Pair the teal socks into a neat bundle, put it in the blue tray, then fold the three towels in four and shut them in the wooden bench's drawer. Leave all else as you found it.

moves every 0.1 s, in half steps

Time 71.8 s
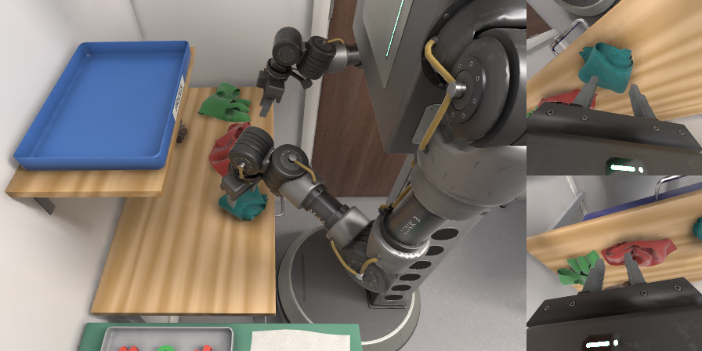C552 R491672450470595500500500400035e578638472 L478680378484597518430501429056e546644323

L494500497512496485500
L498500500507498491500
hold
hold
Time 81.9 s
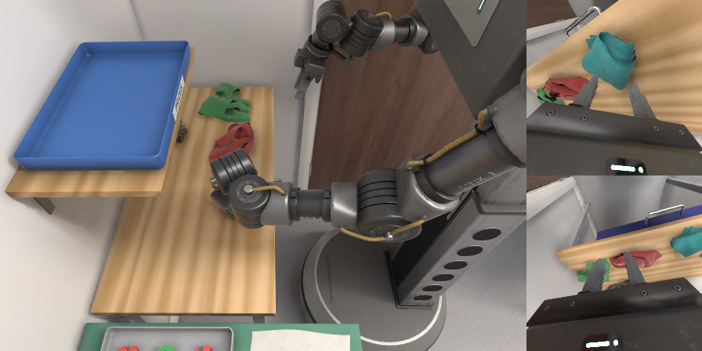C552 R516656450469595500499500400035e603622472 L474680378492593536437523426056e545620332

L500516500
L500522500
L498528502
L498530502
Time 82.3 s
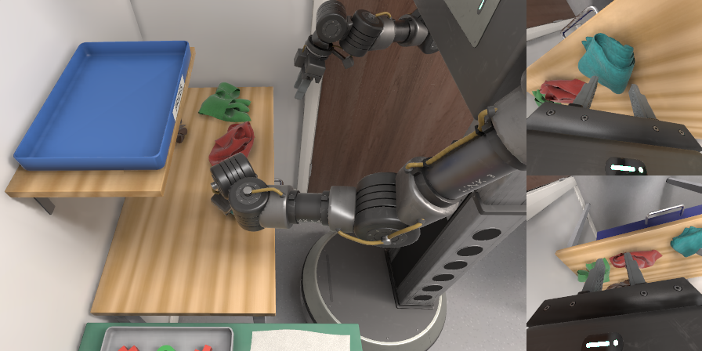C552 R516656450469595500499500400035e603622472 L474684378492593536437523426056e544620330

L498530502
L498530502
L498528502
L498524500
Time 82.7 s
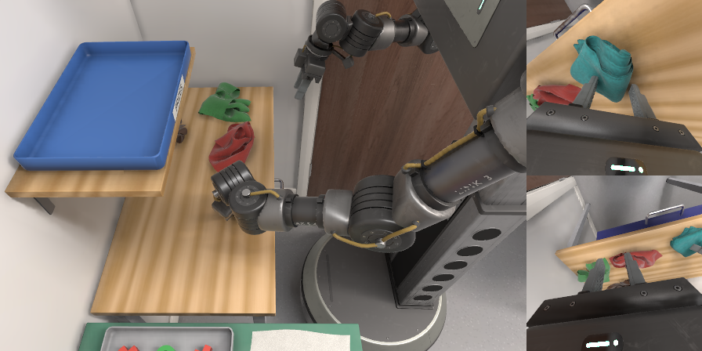C552 R516656450469595500499500400035e603622472 L474691378492593536437523426056e542620328

L500518500
L500512500
hold
hold
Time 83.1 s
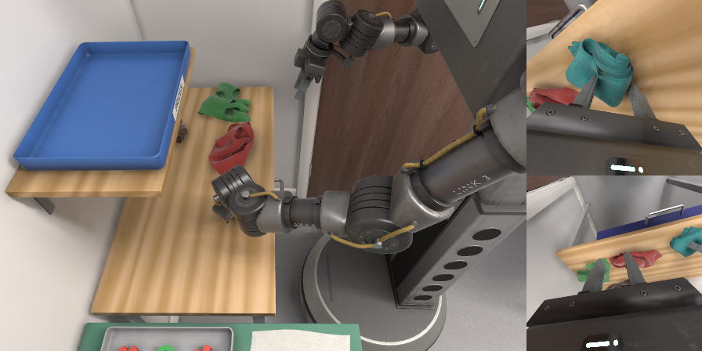C552 R516656450469595500499500400035e603622472 L473693378492593536436523426056e541619327

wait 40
L500502502502500498496
L502502502
L501500504502502498500
L503500505503502496496
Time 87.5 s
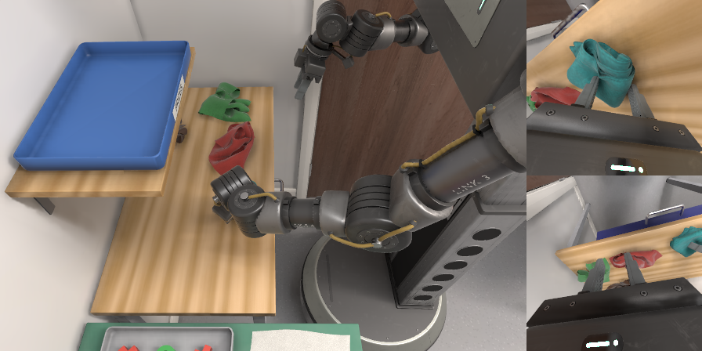C552 R516656450469595500499500400035e603622472 L474693379493592538436525427052e541619328

L503502505505502497500
L503502505505502497496
L505502507505502497500
L505502507505502497496
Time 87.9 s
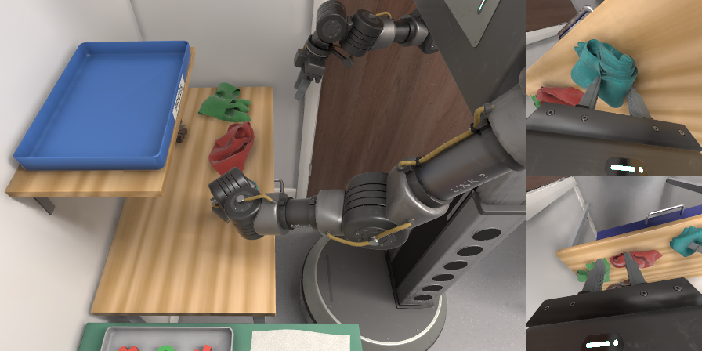C552 R516656450469595500499500400035e603622472 L474693380496591541436529429045e539618329

L505502505505502497500
L505502505505502497496
L503502506505502497500
L503502506505502497496
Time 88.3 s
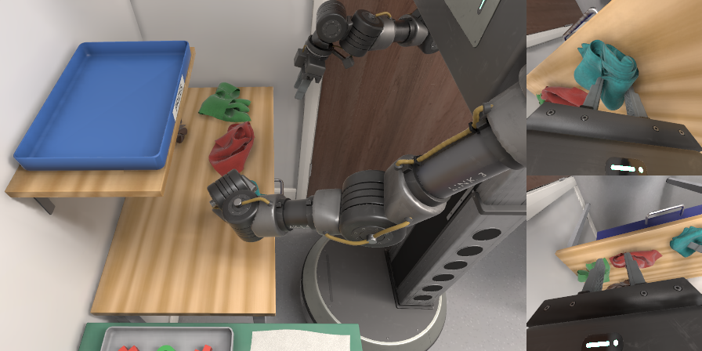C552 R516656450469595500499500400035e603622472 L475693381499590544436533431037e538618329

L505502505505502497500
L505502505505502497496
hold
L503502505502500498496
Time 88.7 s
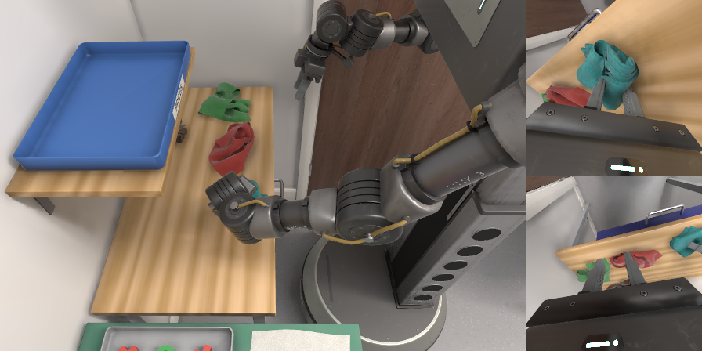C552 R516656450469595500499500400035e603622472 L476693382501588547436537433030e536617329

hold
L500504500500500500496
L500504500
L500504500500500500496
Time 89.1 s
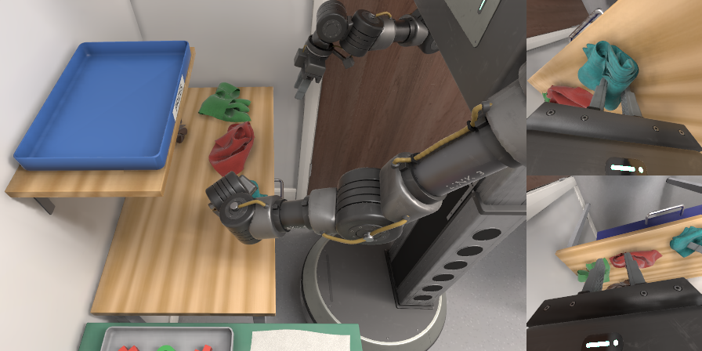C552 R516656450469595500499500400035e603622472 L476693382502588548436538433025e536617329

hold
L500504498498500500496
hold
L500504498498500500496
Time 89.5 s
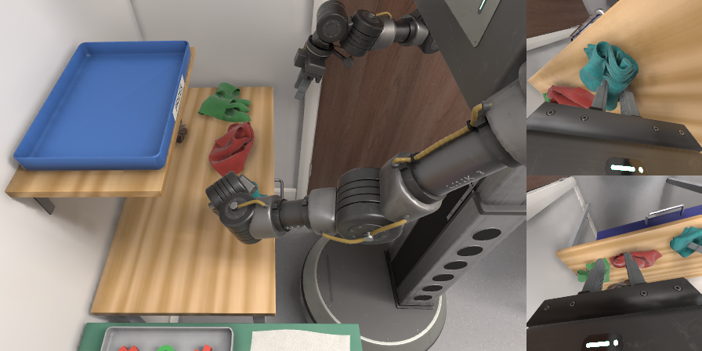C552 R516656450469595500499500400035e603622472 L476693382502588548436538433020e536617330

hold
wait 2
L500504498500500502496
hold
L500506498498500500506
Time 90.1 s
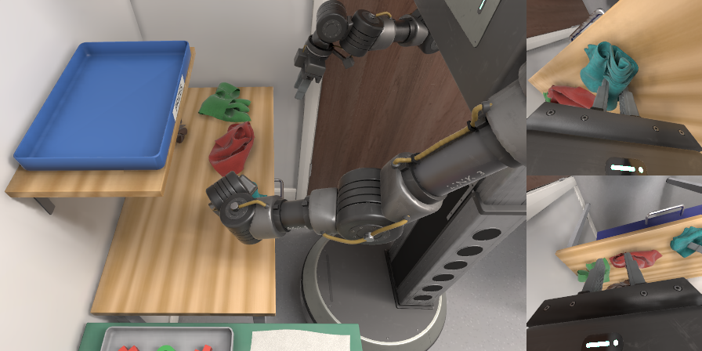C552 R516656450469595500499500400035e603622472 L476693382502588548436538433018e537617330

hold
hold
hold
L497502492496496501500
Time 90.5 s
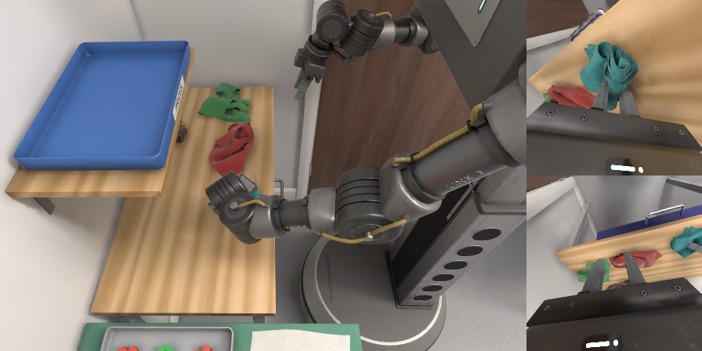C552 R516656450469595500499500400035e603622472 L476693382502588548436538433018e536617330

L496496487491492505500
L496488483485484508500
L498476486483478510506
L501460492486474510500
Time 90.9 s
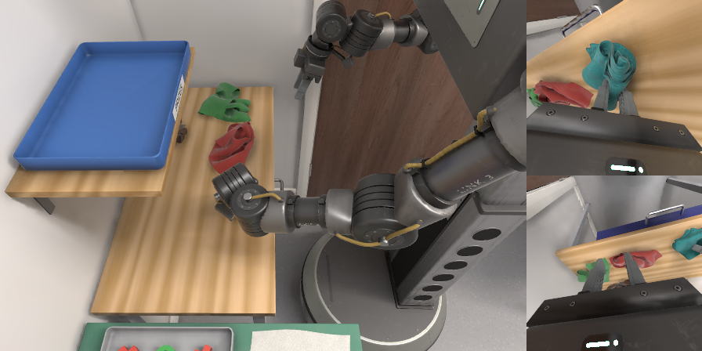C552 R516656450469595500499500400035e603622472 L475689379491592538444527422017e544620329

L506448499490472513500
L510444503494472513506
L512444504500472512500
L506446501505472511500
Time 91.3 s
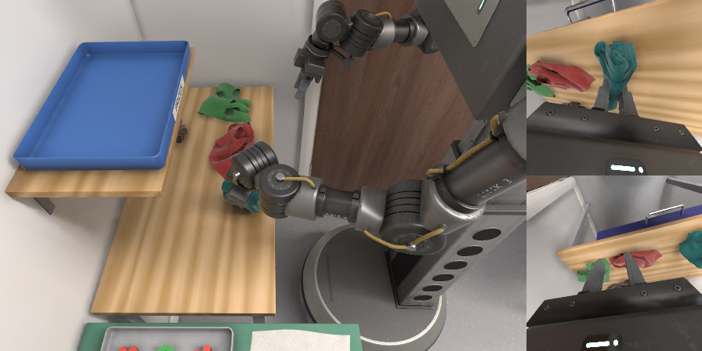C552 R516656450469595500499500400035e603622472 L477677380476591533459521411016e557624329

L501452496507474509500
L499454494507476507500
L501454494507476507500
L501454492509476507500
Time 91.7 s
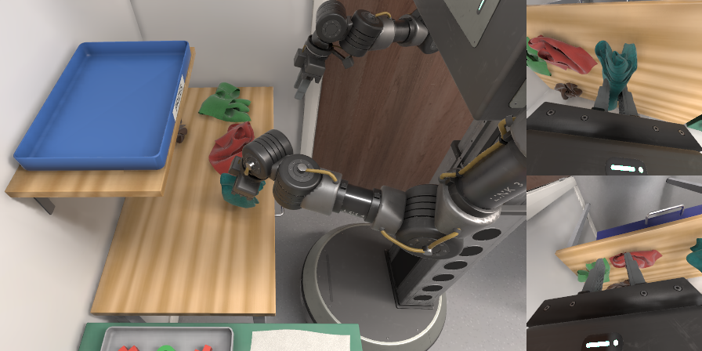C552 R516656450469595500499500400035e603622472 L477667378465588532475524406016e564626328

L501456492509478507500
L503456490509478507500
L503454490511476506500
L503456490514476504500
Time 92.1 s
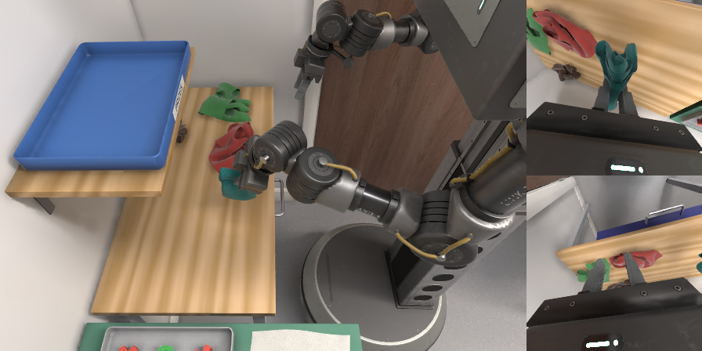C552 R516656450469595500499500400035e603622472 L478657376456584533489531406016e569627325

L503456490514478504500
L504456488513480506500
L504458488514480504500
L504458488514478504500
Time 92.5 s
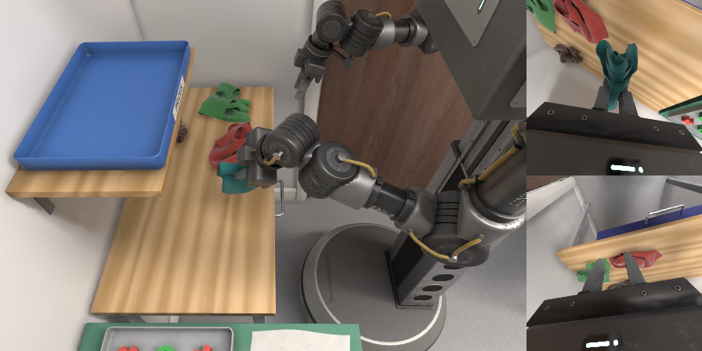C552 R516656450469595500499500400035e603622472 L479648374448579533502540409016e574627325

L505458491514480504500
L505460491516482502500
L505460491518482502500
L503458492518482504500
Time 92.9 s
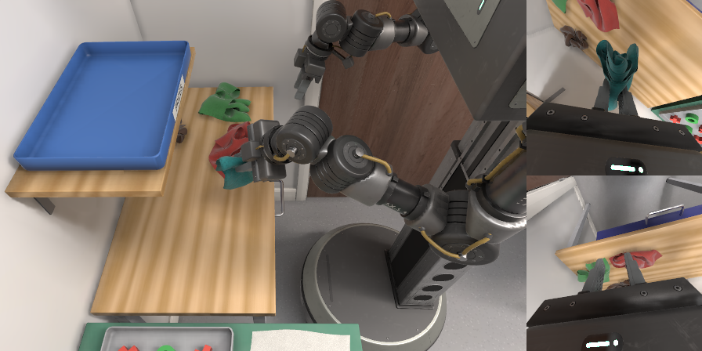C552 R516656450469595500499500400035e603622472 L480639372442574535513551415016e578627326

L501454494517482506500e516500502
L497448495521484509500e523498527
L495444495525486511500e526494544
L495438495526486514500e517496523
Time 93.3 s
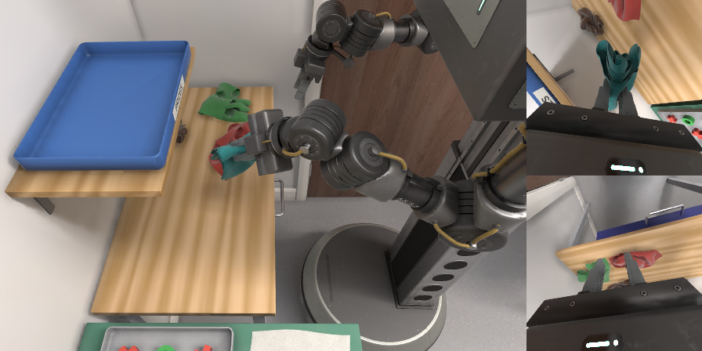C552 R516656450469595501499500400035e603622472 L479630371434565538518563424016e583627331

L494434497526488516500e505500493
L494430497526490518506e502502482
L495430495528490518500e506502487
L495428493528490518500e510502489
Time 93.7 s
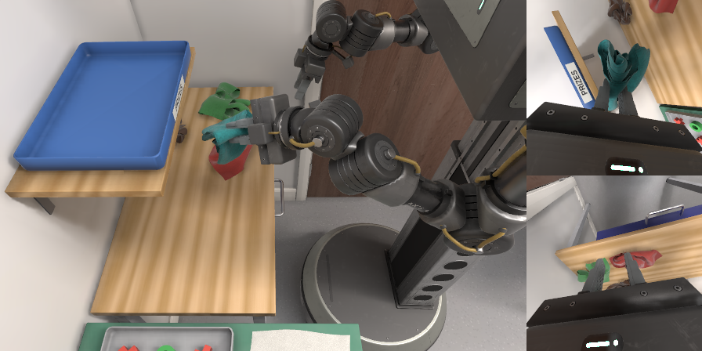C552 R516656450469595500499500400035e603622472 L478613370423546544515580441015e584627329

L495426491528490520500e511502493
L497428490528490520500
L498432486528490518500
L500438486524492515500
